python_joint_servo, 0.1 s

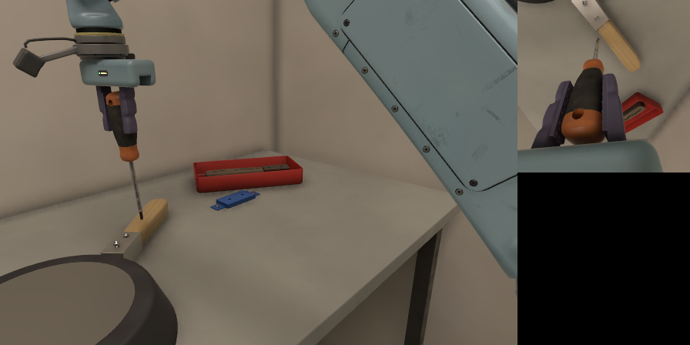R joints -10 35 -5 62 -28 100 49, 648 70 209, 1 -1 -100, 97 26 1, 31. Torso joints 430. Camera 140 272 293, 68 -67 -31, -70 -71 -1
arm.servo_j([-0.168, 0.614, -0.091, 1.078, -0.487, 1.739, 0.859])
arm.gripper.move(0.031)
torso.move(0.430)

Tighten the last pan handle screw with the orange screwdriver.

arm.servo_j([-0.121, 0.612, -0.001, 1.079, -0.541, 1.747, 0.466])
arm.gripper.move(0.000)
